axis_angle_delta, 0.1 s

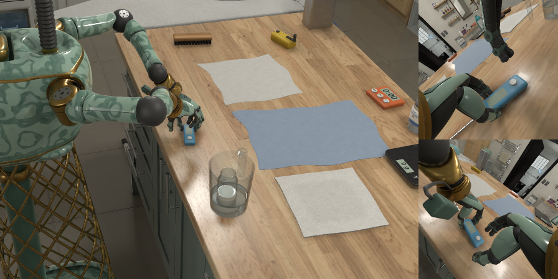R 398 -71 83, -6 26 -96, 98 21 0, 48, tips 13 9 105, 18 69 105, 3 70 105. L 447 2 14, -4 -16 -99, -97 26 0, 29, tips 13 -18 104, 18 -59 105, 3 -59 105. Camera -26 -1484 1157, 27 75 -61, 95 -31 4

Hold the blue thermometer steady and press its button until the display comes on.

right position: 0.1 1.4 -2.4; rotation: 0.92 -0.35 0.16 0.7; gripper: 4.9; thumb: 0.0 0.0 0.0; index: 0.0 0.0 0.0; middle: 0.0 0.0 0.0
left position: 0.0 0.0 0.0; gripper: 1.3; thumb: 0.2 -2.5 -0.7; index: 0.0 1.5 -0.4; middle: 0.1 0.9 -0.3
